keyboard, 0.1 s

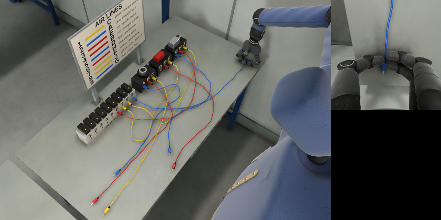R 499 1375 1267, -1 100 1, -79 -1 62, 3, tips 0 -15 159, 15 9 159, -15 12 160. Base. Camera 2230, 0 83 56, 100 0 0

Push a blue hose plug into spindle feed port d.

> x3
